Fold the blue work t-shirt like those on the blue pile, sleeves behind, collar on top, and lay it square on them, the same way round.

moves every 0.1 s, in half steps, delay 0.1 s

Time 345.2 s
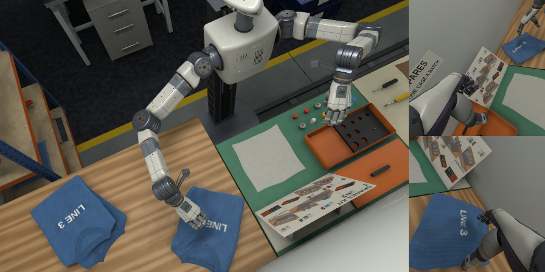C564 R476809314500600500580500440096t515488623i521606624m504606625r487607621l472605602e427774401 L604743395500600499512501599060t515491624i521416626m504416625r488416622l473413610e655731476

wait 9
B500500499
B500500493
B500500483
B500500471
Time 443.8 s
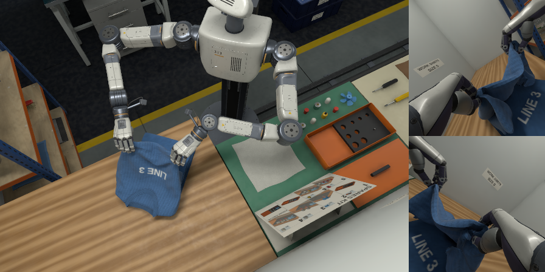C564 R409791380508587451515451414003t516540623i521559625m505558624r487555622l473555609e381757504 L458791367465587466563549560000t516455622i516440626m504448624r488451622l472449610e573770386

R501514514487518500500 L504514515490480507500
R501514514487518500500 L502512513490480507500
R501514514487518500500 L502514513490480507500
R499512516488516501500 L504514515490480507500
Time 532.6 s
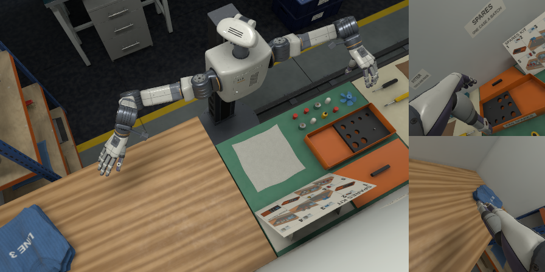C564 R402784367497600498440496420030t555604574i527643597m504654602r483645598l461620589e400795443 L655765449518594471451534580096t515512623i521395624m504393626r488393622l473399604e663783539

R500458500e499456503 L500458500e499456503
R500456500e500456500 L501456502e500458500
R500458500e500458500 L500460500e501458502
R500452500e500454500 L500454500e500454500
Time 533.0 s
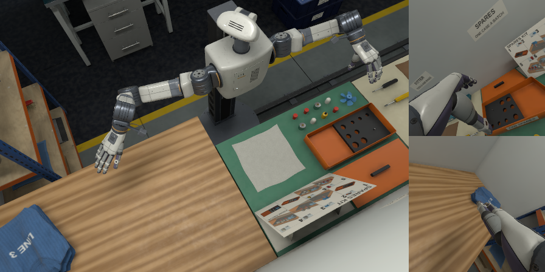C564 R402776367497600497440496420030t555604574i527643597m504654602r483645598l461620589e400787443 L655757449518594471451534580096t515512623i521395624m504393626r488393622l473399604e663774539

R500454500e499454503 L500454500e498452501
R500458500e500456500 L500456500e500456500
R500458500e500458500 L500458500e500458500
R502456499e500456500 L500456500e500456500
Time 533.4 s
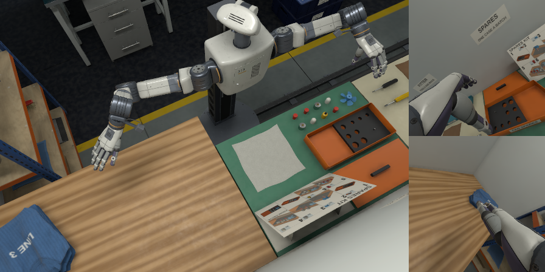C564 R402767367497600498440496420030t555604574i527643597m504654602r483645598l461620589e400778443 L655748449518594471451534580096t515512623i521395624m504393626r488393622l473399604e663765539

R500456500e500456500 L500456500e500456500
R500458500e500458500 L500458500e500458500
R500460500e499460503 L500460500e500460500
R500460500e500458500 L500460500e500460500
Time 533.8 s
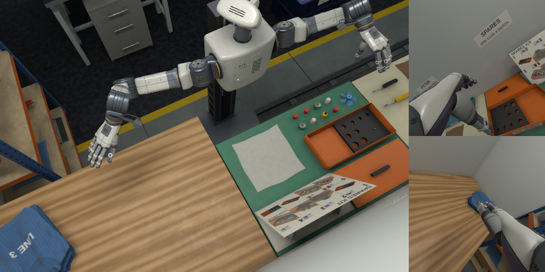C564 R402758367497600498440496420030t555604574i527643597m504654602r483645598l461620589e400769443 L655739449518594471451534580096t515512623i521395624m504393626r488393622l473399604e663757539

R500460500e500460500 L500460500e500458500
R500458500e501458502 L500458500e499456503
R500460500e499454506 L500460500e498454508
R500468500e499460510 L500468500e497460509
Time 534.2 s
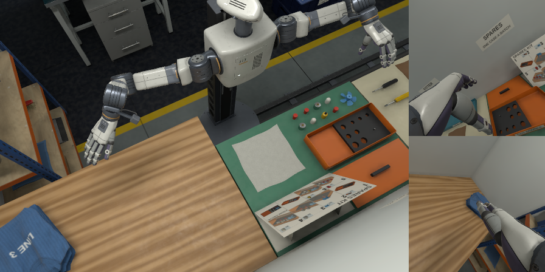C564 R402750367497600498441496420030t555604574i527643597m504654602r483645598l461620589e400761443 L655731449518594471451534580096t515512623i521395624m504393626r488393622l473399604e663748539

R498480501e498474508 L500480500e498476508
hold
hold
hold
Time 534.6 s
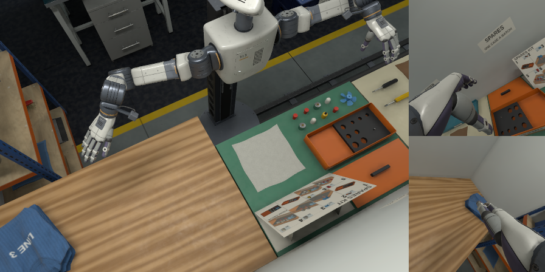C564 R402746367496600497440496420030t555604574i527643597m504654602r483645598l461620589e400755445 L655727449518594471451534580096t515512623i521395624m504393626r488393622l473399604e663743541

R502498499
hold
hold
Rt503498501i500499502m500499501
Rt519481512i498491511m500493507r500498502
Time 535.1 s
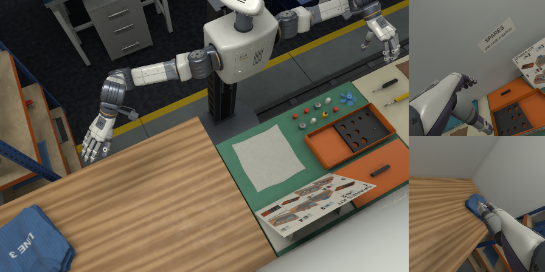C564 R402746367497600497440496420030t556604574i527643597m504654602r483645598l461620589e400755445 L655727449518594471451534580096t515512623i521395624m504393626r488393622l473399604e663743540

Rt521453530i496478520m500481515r502490510l501497503
Rt499425544i495470522m500467519r503482516l505493507
Rt456412538i497474516m500468515r504472518l508489510
Rt446432520i498484508m500474508l509488509
